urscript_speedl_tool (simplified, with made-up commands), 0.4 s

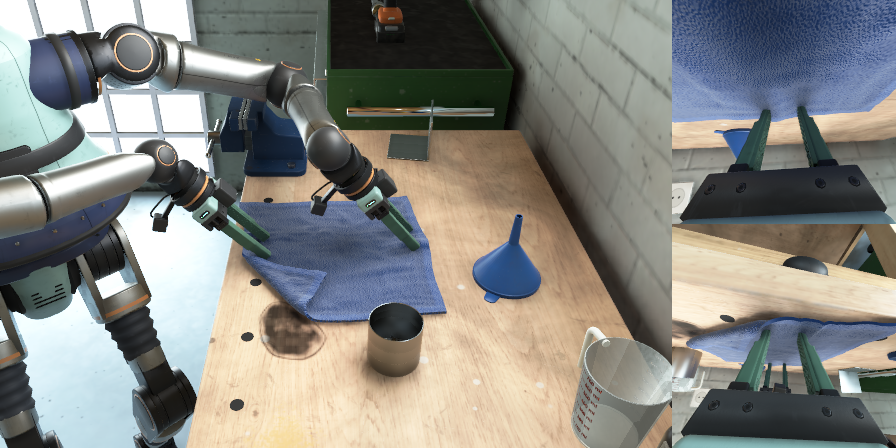R -123 632 820, 65 76 10, -13 -2 99, 40. L 129 634 846, 61 79 8, -13 0 99, 39. Camera 652, 0 58 81, 100 0 0

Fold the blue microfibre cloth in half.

right: speedl(in_tool([0.003, -0.001, 0.003, 0.00, 0.00, 0.00]), a=5)
right: rq_move(128)
left: speedl(in_tool([0.003, 0.000, 0.003, 0.00, -0.01, 0.03]), a=5)
left: rq_move(132)
